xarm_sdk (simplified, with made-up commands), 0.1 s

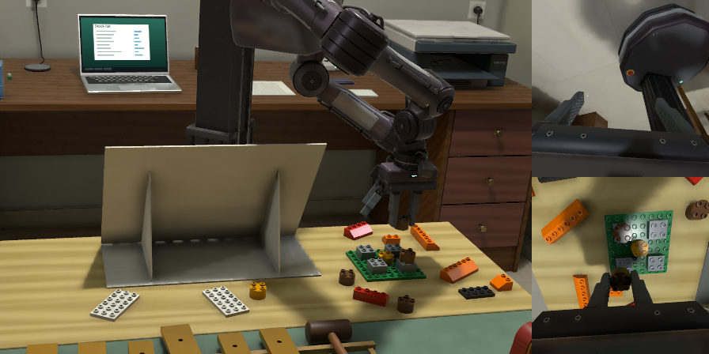R 374 -153 830, 0 0 -100, -80 -60 0, 30. L 184 349 643, -46 -19 -87, 21 -97 10, 110. Base. Camera 642 -1711 1472, -33 88 -34, 93 37 6
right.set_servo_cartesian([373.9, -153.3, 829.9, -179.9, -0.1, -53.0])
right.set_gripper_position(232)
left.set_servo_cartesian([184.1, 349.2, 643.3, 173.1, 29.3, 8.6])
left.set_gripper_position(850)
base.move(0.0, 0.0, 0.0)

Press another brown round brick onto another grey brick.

right.set_servo_cartesian([367.9, -156.9, 818.2, -180.0, 0.0, -54.0])
right.set_gripper_position(0)
left.set_servo_cartesian([184.5, 349.5, 643.0, 173.1, 29.3, 8.5])
base.move(-0.1, 0.2, 0.0)
